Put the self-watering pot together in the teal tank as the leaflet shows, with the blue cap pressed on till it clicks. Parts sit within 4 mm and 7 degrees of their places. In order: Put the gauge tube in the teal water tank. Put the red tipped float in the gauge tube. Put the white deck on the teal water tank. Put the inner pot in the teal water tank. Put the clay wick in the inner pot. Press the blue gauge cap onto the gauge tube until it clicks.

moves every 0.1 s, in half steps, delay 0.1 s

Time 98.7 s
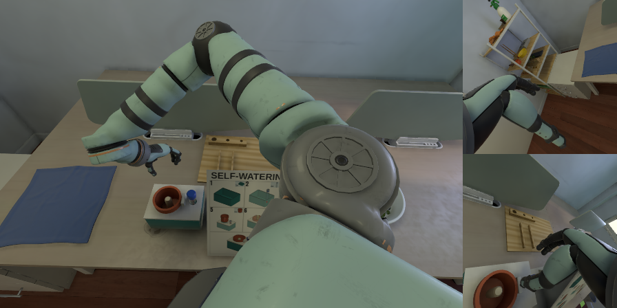C549 R459621344499600504573498569054t513506604i518573606m504573605e500539350 L368521203500600500580500440080t513510603i518411604m503410605e421515136 E446548

hold
hold
hold
hold
hold
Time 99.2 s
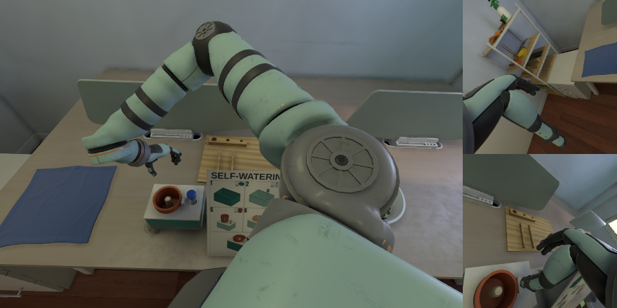C549 R459621344498600504573498569054t513506604i518573606m504573605e500539350 L368521203500600500580500440080t513510603i518411604m503410605e421515136 E446548

done
